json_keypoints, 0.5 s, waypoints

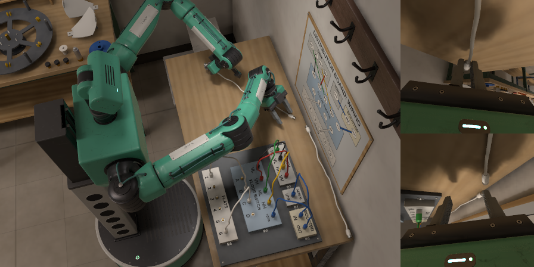R 719 32 41, 37 -55 -75, 82 57 0, 60. L 479 382 39, -38 54 -75, -82 -57 0, 13. Base. Camera 292 -818 1542, 4 50 -87, 97 -23 -9
{"right": {"points": [674.0, 97.8, 131.2, 685.9, 9.5, 41.4, 751.8, 55.2, 41.0]}, "left": {"points": [525.1, 317.0, 128.5, 465.8, 372.8, 38.7, 493.1, 391.8, 38.7]}, "base": [0.0, 0.0, 0.000]}

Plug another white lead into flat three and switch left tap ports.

{"right": {"points": [674.0, 94.8, 132.8, 685.9, 6.5, 42.9, 751.8, 52.2, 42.6]}, "left": {"points": [526.0, 315.1, 128.3, 472.1, 374.5, 38.5, 488.7, 386.1, 38.5]}}
